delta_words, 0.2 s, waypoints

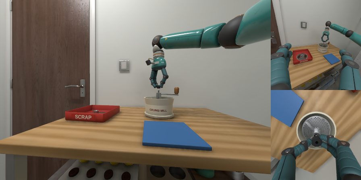R 129 -27 499, 1 100 1, -53 0 85, 20, tips 0 -18 145, 12 18 146, -12 19 146. L -308 -177 145, 59 7 81, 81 -8 -58, 126, tips 0 75 145, 12 -74 147, -12 -74 147. Base. Head -25 0. Camera 141, 0 0 100, 100 0 0

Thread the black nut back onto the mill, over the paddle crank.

R down 9 close 14t500520491i500484494m500484494 L tipaway 0 B501500500 E500500
